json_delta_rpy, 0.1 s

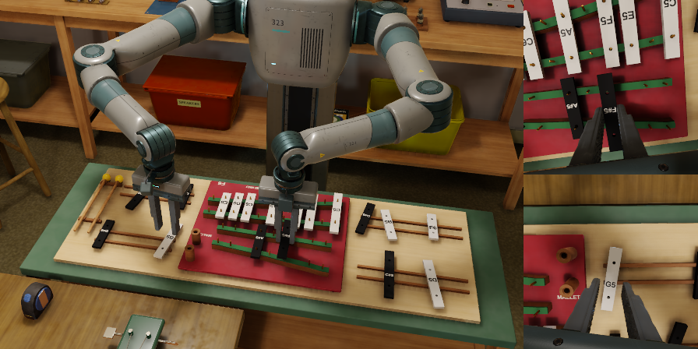R 674 -244 892, 0 0 -100, -16 -99 0, 35. L 665 52 903, -1 -1 -100, 0 100 -1, 21. Base. Camera 1650 160 1909, -76 -13 -64, -18 98 1

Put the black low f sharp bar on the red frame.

{"right": {"position": {"x": 0.1, "y": -0.2, "z": -6.4}}, "left": {"position": {"x": -0.1, "y": -0.5, "z": -4.1}, "grip": 0.00}}
